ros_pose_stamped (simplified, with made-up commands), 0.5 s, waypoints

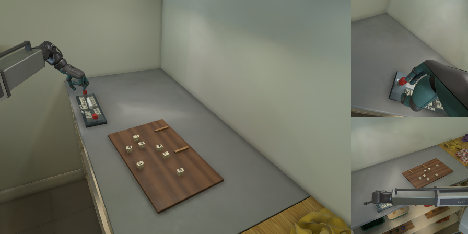R 664 471 70, 0 -1 -100, 85 -52 0, 31, tips 15 25 122, 24 71 123, 6 70 122, -8 31 78, -18 32 70. Base. Camera 216 -673 654, 60 59 -54, 72 -69 6
pose: {position: {x: 0.6642, y: 0.4708, z: 0.0697}, orientation: {x: 0.872, y: 0.489, z: -0.002, w: 0.002}}
gripper: {position: 0.0311}
thumb: {thumb_x: 0.0150, thumb_y: 0.0246, thumb_z: 0.1220}
index: {index_x: 0.0239, index_y: 0.0708, index_z: 0.1229}
middle: {middle_x: 0.0062, middle_y: 0.0704, middle_z: 0.1224}
ring: {ring_x: -0.0083, ring_y: 0.0315, ring_z: 0.0783}
little: {little_x: -0.0183, little_y: 0.0323, little_z: 0.0704}
base: {forward: 0.0000, left: 0.0000, turn_left: 0.000}

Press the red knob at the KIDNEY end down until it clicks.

pose: {position: {x: 0.6469, y: 0.4577, z: 0.1376}, orientation: {x: 0.872, y: 0.489, z: -0.002, w: 0.002}}
gripper: {position: 0.0612}
thumb: {thumb_x: 0.0149, thumb_y: 0.0083, thumb_z: 0.1220}
index: {index_x: 0.0239, index_y: 0.0870, index_z: 0.1229}
middle: {middle_x: 0.0062, middle_y: 0.0872, middle_z: 0.1225}
ring: {ring_x: -0.0083, ring_y: 0.0314, ring_z: 0.0781}
little: {little_x: -0.0181, little_y: 0.0322, little_z: 0.0710}
